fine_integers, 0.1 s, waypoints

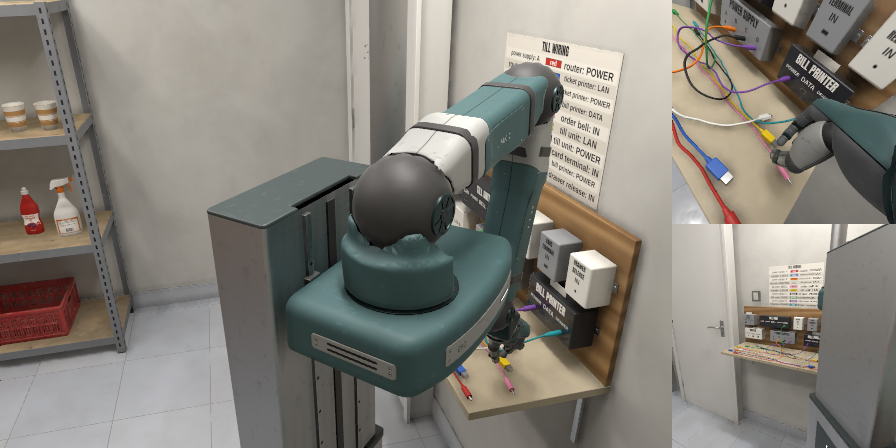R 70 411 939, -21 12 -97, 38 93 3, 1, tips 16 36 123, 16 59 124, 6 43 73. Base. Camera 341 -522 1664, -53 74 -41, 82 57 -3
7006,41077,93859,-5502,-28563,-1175,65,1561,3555,12260,1595,5895,12377,644,4345,7340,0,0,0

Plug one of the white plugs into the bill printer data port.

5312,42594,93630,-2857,-30072,-900,323,1490,2993,12465,1553,6338,12587,623,4343,7448,-10,0,6
